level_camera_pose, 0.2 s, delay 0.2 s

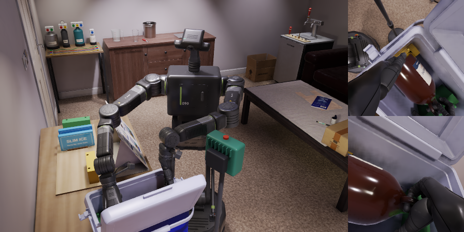R -214 938 838, 10 99 7, 28 4 -96, 70, tips 16 -23 119, 21 32 96, 4 93 125, -12 94 121, -27 94 107. L -81 848 904, -68 60 -43, -60 -79 -15, 19, tips 55 -104 74, 27 -133 107, 5 -143 112, -17 -134 107, -40 -123 85. Base. Camera 1817, 0 49 87, 100 0 0
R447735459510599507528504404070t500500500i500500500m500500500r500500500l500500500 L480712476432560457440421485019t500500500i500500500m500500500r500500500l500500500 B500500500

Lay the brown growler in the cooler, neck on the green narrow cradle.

R447736460509599507529504404069i497497496l500501500 L479712476431558456441420486017i498508506m499495496r500499499l500500501
